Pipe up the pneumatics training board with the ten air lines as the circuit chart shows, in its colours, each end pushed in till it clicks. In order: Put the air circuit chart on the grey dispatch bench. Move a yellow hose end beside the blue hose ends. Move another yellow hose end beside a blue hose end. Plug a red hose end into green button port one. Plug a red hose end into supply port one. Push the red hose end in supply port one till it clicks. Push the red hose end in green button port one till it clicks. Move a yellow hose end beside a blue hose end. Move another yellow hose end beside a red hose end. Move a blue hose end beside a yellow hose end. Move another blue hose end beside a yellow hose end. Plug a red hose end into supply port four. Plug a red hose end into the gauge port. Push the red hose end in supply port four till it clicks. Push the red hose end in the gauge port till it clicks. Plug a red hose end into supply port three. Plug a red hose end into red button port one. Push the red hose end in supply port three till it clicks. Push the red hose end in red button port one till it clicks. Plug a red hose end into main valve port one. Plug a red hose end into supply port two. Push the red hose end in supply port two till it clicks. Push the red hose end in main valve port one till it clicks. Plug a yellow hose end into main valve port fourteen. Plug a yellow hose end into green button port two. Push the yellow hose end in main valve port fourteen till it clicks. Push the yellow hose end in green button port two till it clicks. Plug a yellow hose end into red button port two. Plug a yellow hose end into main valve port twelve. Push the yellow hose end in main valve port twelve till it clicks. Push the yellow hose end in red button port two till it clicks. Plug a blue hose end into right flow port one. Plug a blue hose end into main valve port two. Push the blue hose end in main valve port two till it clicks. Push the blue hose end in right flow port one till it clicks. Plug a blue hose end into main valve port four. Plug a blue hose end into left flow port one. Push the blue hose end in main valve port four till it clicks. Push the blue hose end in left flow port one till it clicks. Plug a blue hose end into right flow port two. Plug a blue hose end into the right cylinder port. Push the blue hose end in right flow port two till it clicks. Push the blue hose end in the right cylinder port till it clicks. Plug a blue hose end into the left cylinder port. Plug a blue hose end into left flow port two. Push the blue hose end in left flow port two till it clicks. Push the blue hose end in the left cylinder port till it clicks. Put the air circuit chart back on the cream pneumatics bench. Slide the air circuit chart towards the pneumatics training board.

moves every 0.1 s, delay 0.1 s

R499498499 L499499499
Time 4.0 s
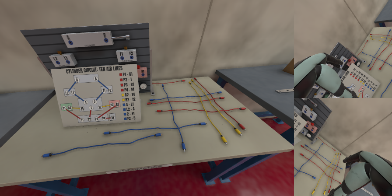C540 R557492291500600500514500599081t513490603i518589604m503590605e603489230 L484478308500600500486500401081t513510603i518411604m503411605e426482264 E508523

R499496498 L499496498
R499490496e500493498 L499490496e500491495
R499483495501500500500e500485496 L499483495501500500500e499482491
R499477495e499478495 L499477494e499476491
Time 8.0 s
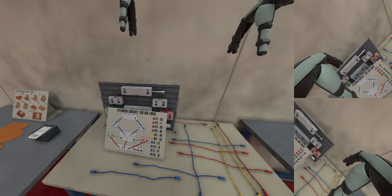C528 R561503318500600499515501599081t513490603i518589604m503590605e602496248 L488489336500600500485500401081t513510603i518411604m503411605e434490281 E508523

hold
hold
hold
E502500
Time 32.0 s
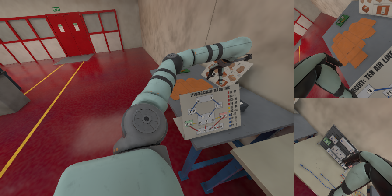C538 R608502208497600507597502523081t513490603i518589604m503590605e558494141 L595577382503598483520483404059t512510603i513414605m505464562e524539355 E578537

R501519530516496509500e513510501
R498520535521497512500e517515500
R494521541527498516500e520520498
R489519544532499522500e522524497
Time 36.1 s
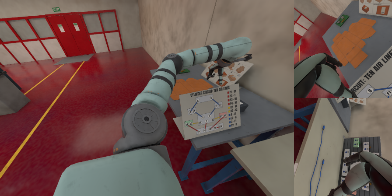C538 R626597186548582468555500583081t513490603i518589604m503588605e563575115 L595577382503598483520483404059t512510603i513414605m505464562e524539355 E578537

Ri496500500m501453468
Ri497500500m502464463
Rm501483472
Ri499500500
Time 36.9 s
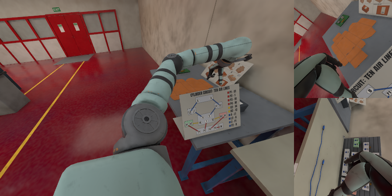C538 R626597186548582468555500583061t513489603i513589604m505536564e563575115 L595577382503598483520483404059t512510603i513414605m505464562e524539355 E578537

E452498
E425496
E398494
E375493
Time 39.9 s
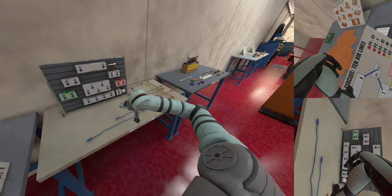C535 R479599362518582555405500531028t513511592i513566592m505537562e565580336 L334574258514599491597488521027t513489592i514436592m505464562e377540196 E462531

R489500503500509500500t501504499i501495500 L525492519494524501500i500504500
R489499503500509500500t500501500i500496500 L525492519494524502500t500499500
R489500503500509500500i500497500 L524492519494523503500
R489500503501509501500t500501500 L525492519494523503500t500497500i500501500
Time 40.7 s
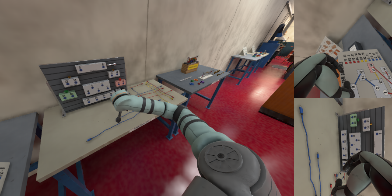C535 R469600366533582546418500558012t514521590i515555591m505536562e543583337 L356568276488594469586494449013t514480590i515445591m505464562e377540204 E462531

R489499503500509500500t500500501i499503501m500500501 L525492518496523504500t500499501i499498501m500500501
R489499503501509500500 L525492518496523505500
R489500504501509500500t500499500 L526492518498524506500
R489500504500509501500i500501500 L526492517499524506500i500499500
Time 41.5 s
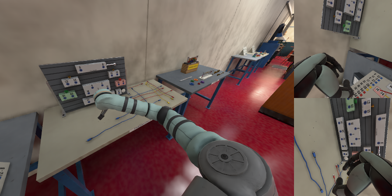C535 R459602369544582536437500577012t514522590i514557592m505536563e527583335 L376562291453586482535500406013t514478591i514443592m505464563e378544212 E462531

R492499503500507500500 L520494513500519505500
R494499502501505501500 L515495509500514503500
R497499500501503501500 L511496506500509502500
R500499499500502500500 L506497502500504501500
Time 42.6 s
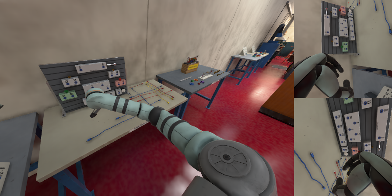C535 R455602371548582531447500585012t514522590i514557592m505536563e518582332 L385560299443582498504500400013t514478591i514443592m505464563e378547215 E462531

hold
hold
Le501515507
L502498500500501501500e504532517
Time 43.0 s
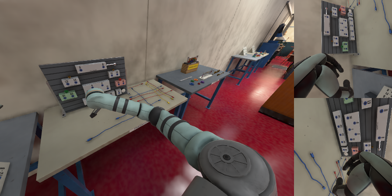C535 R455602371548582531447500585012t514522590i514557592m505536563e518582332 L385559299443582498504500400013t514478591i514443592m505464563e378547215 E462531

Le508542523
Le512544525
Le517543527
R501498499 Le523541530
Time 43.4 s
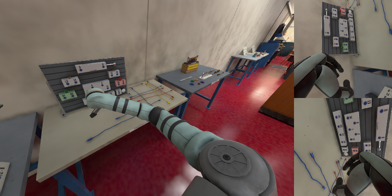C535 R455602371548582531447500585012t514522590i514557592m505536563e519582332 L385559299443582499503500400013t514478591i514443592m505464563e383568226 E462531

Le528539532
L502498499500499501500e534536534
Le538531534
L502499499e528519524
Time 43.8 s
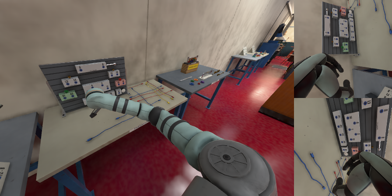C535 R455602371548582531447500585012t514522590i514557592m505536563e518582332 L384560299443582499503501400013t514478591i514443592m505464563e393580236 E462531

Le512507510
hold
hold
hold
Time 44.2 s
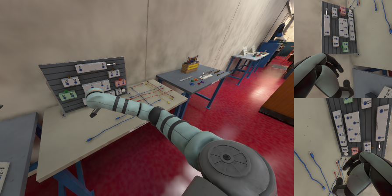C535 R455602371548582531447500585012t514522590i514557592m505536563e518582332 L384560299442582498504500400013t514478591i514443592m505464563e400585242 E462531

R501500499 L502499499e497499498
R501506499e496516495 L502504499e482495487
R500514499e491535491 L501513499e467492476
R500521499e489546488 L499521499500500499500e462491472
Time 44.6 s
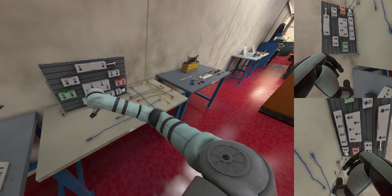C535 R455603370548582530447500585012t514522590i514557592m505536563e517587329 L385560298442581498504500400013t514478591i514443592m505464563e392580235 E462531

R500526500e488550486 L499526500e465490472
R500525500500500499500e487546485 L500525500500501499500e472491476
R501520499e487540487 L501519499e480494484
R502516499e487537488 L502515498e484495488
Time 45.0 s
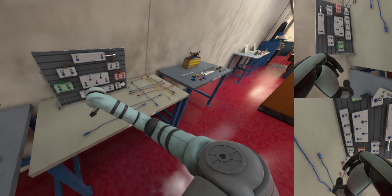C537 R458604367549582530447501585012t514522590i514557592m505536563e517594321 L388562295442582497504499400013t514478591i514443592m505464563e385568223 E462531

R502517499e486538486 L502517498e485493488
R501517499501500500500e482538482 L502517498e487491487
R501512498e479535481 L502511498e489488490
R502503498501500500500e479524481 L502502497e493485492
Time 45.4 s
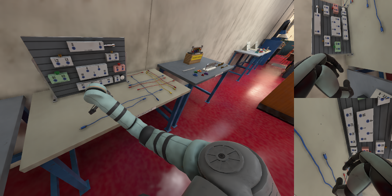C539 R462601362548582530447501585012t514522590i514557592m505536563e513601309 L392559291442582498503500400013t514478591i514443592m505464563e381554213 E462531

Re486510487 L502497498501500500500e497488494
hold
hold
hold
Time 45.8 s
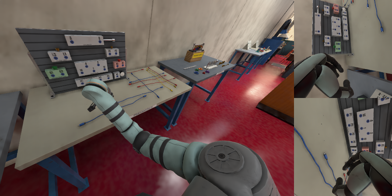C539 R463598361548582530447500585012t514522590i514557592m505536563e508604302 L393555289442582499503501400013t514478591i514443592m505464563e381545209 E462531

hold
R500499500 B503500497
L501499499 B509499490
B516498480
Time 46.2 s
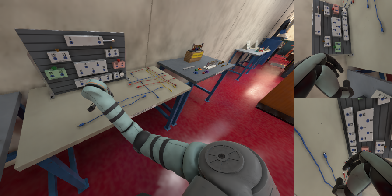C539 R463598361548582531447500585012t514522590i514557592m505536563e508604303 L393555289442582499503501400013t514478591i514443592m505464563e380546210 E462531

R501501503500500500500 B524498471
B532497462
B538495454
B544494447
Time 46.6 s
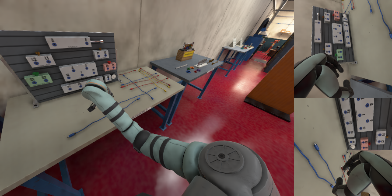C539 R463598361548582531447500585012t514522590i514557592m505536563e509604303 L393556289443582499503501400013t514478591i514443592m505464563e381546210 E462531

B550494440
B554493435
B557492431
B561491427
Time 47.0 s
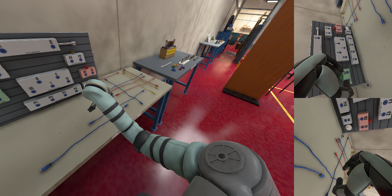C539 R464598361548582531447500585012t514522590i514557592m505536563e509604303 L393556289443582499503501400013t514478591i514443592m505464563e381546210 E462531

B562491425
B563490424
B562490425
B561491426
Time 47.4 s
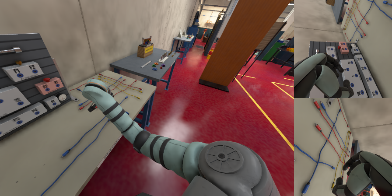C539 R464598361548582530447500585012t514522590i514557592m505536563e510604302 L393556289443582499503500400013t514478591i514443592m505464563e382545209 E462531

B559492429
B555492433
B551493439
B546494445
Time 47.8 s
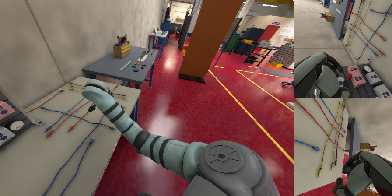C539 R464598360548582530447500585012t514522590i514557592m505536563e509604302 L393556288443582499503500400013t514478591i514443592m505464563e381545208 E462531

R502498498 B540495452
B533496460
L503497498500500500500 B526497468
B519498477
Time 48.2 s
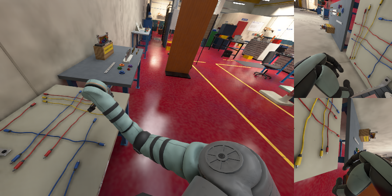C539 R464598360548582530447500585012t514522590i514557592m505536563e509604301 L393556288443582498503500400013t514478591i514443592m505464563e381545208 E462531

L502498498 B511499487
hold
hold
R500500496500503500500 B500500500
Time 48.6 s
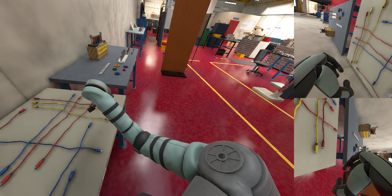C539 R464598360548582530447500585012t514522590i514557592m505536563e509604301 L393556288443582498503500400013t514478591i514443592m505464563e381545208 E462531

R497505496500507500500
R494511495500512500500
R492515492500516500500e487494492
R491516489500519500500e485491494
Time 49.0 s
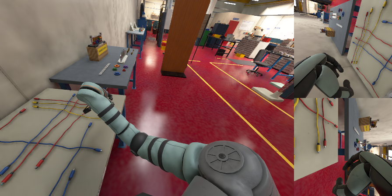C539 R462602358552582523459500591012t514522590i514557592m505536563e506603299 L393556289443582498503500400013t514478591i514443592m505464563e381545209 E462531

R491518487500522500500e483488494
R491521487500522500500e483487495
R491522488500520500500e485486496
R492525489501516501500e488487498
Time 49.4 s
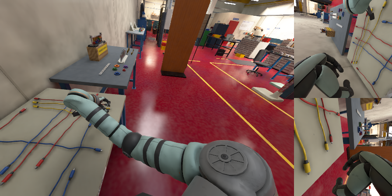C539 R457611353558582505491500600012t514522590i514557592m505536563e499599297 L393556289443582498503500400013t514478591i514443592m505464563e381545209 E462531

R493525490501512501500e492489500
R496520492500508501500e495491503
R498514495499505501500e497494504
R500507498e499496504
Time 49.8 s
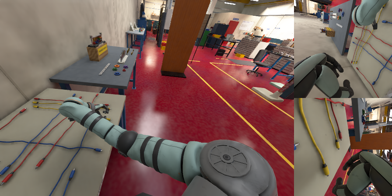C539 R454622348558582495508500600012t514522590i514557592m505536563e495594296 L393556289443582498503500400013t514478591i514443592m505464563e381545209 E462531

hold
hold
hold
R501502499
R500506500
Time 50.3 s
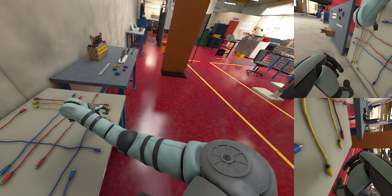C539 R454623348557582495509500600012t514522590i514557592m505536563e495594296 L393556289443582498503500400013t514478591i514443592m505464563e381545209 E462531

R499511501e501494508
R499514501e501492510
R501513501500501501500e501494507
R501510500e500496505
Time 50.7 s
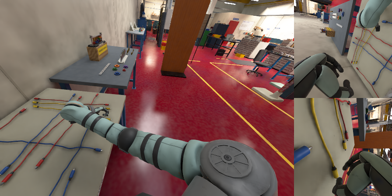C539 R453629349558582495509500600012t514522590i514557592m505536563e495592299 L393556289443582498503500400013t514478591i514443592m505464563e381545209 E462531

R501507499e500496504
R502503499e500496503
R502500499
hold
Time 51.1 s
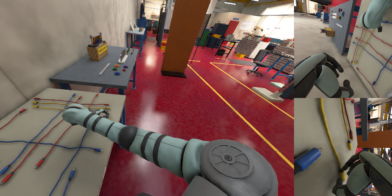C539 R453632349557582495509500600012t514522590i514557592m505536563e496592300 L393556289443582498503500400013t514478591i514443592m505464563e381545209 E462531

hold
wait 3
R503498499
hold
hold
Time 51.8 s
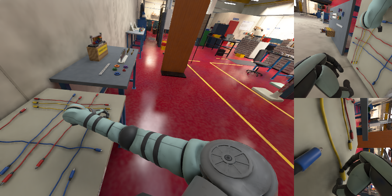C539 R453632349557582495509500600012t514522590i514557592m505536563e496592300 L393556289443582498503500400013t514478591i514443592m505464563e381545209 E462531

hold
Re500496505
R501498499e502492510
Re503489514
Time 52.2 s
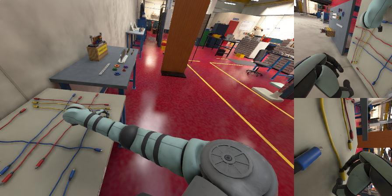C539 R453632349557582495509500600012t514522590i514557592m505536563e496591302 L393556289443582498503500400013t514478591i514443592m505464563e381545209 E462531

Re503487515
Re502485515
Re501483514
Re500482513
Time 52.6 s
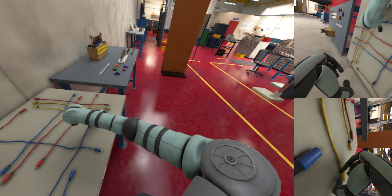C539 R453632349557582495509499600012t514522590i514557592m505536563e498586308 L393556289443582498503500400013t514478591i514443592m505464563e381545209 E462531

Re499480512
Re497478510
Re496476508
Re494476505
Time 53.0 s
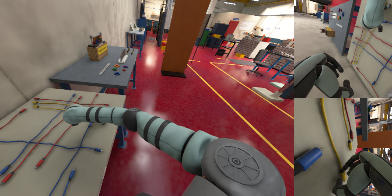C539 R453632349557582495509499600012t514522590i514557592m505536563e498579312 L393556289443582498503500400013t514478591i514443592m505464563e381545209 E462531

Re493477502
Re491478499
R502498499e490479497
Rt500502500i500498500e489481494
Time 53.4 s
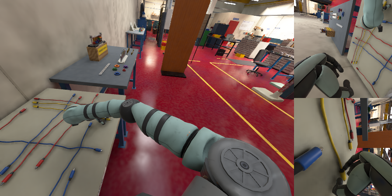C539 R453632349557582495509500600012t514522590i514557592m505536563e494566314 L393556289443582498503500400013t514478591i514443592m505464563e381545209 E462531

R502496500t501505500i501495500
R502495500
R502497499i500495500
Ri500495500
